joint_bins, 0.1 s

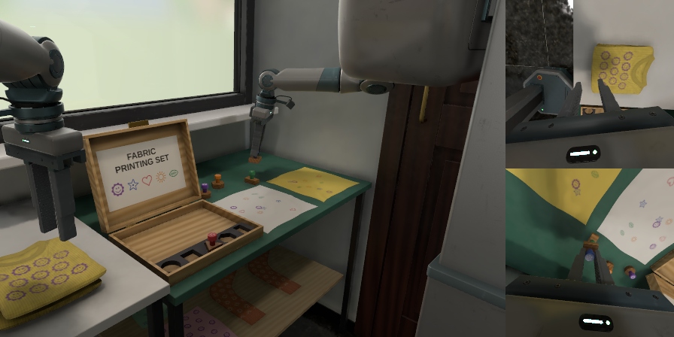R joints 46 35 -53 74 55 -77 0, 698 -310 120, 15 8 -99, -48 88 -1, 22. L joints 41 78 -68 122 68 -73 -29, 407 444 203, 0 0 -100, 96 27 0, 40. Torso joints 857. Base. Camera -194 602 502, 66 -67 -33, -70 -71 3

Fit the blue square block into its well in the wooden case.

125 125 127 138 123 123 142 27 128 128 128 128 128 128 128 79 128 128 128 128
